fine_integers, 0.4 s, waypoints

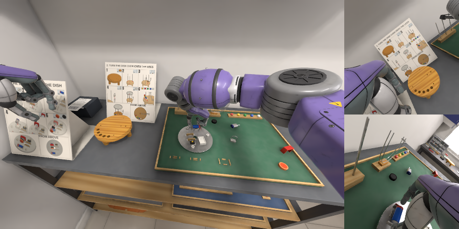R 579 -117 46, 0 1 -100, 8 -100 -1, 27, tips 15 18 124, 15 77 125, 7 44 73, -10 40 64. L 421 332 250, 1 0 -100, -99 15 0, 16, tips 15 -25 124, 15 -69 126, 7 -44 74, -10 -40 66. Base. Head 0 39. Camera 186 0 427, 78 0 -63, 0 -100 0
57853,-11653,4559,-31285,-1321,65,2725,1501,1815,12425,1496,7680,12534,658,4400,7250,-974,4047,6426,42142,33214,24995,-20458,23772,-27,1648,1503,-2464,12443,1514,-6864,12562,666,-4361,7363,-993,-4010,6608,0,0,0,-8,6811

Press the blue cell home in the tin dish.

57737,-9992,5738,-31101,-1321,30,2674,1517,1803,12427,1444,7504,12533,659,4353,7429,-974,4047,6626,42134,33210,24998,-20456,23772,-27,1652,1521,-2475,12456,1508,-6839,12561,660,-4361,7332,-991,-4009,6618,1,-8,0,8,6809
